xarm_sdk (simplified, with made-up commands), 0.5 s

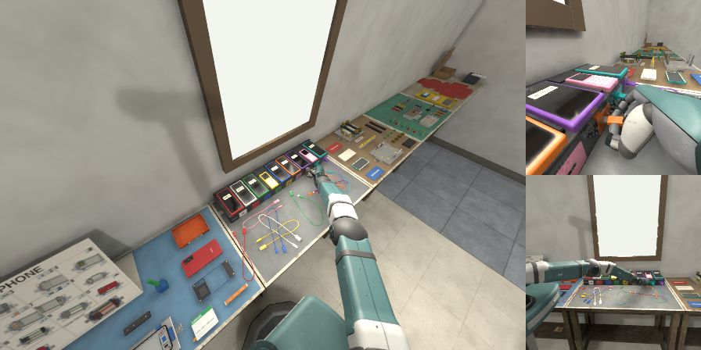R 642 613 17, 0 68 -73, 100 6 5, 1, tips 13 36 104, 18 59 108, 7 45 63. Base. Head 52 50. Camera -11 232 826, 39 51 -77, 79 -62 0
arm.set_servo_cartesian([641.9, 612.6, 17.4, 176.1, -42.8, 96.0])
arm.set_gripper_position(9)
arm.move_thumb(12.9, 35.7, 104.3)
arm.move_index(18.3, 58.6, 107.8)
arm.move_middle(6.7, 44.7, 62.9)
base.move(0.0, 0.0, 0.0)
head.move(52.0, 50.0)

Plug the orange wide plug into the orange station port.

arm.set_servo_cartesian([640.4, 620.1, 22.5, 175.6, -42.8, 96.7])
arm.set_gripper_position(0)
arm.move_thumb(21.5, 59.3, 89.1)
arm.move_index(24.2, 33.9, 89.4)
arm.move_middle(6.7, 44.5, 62.7)
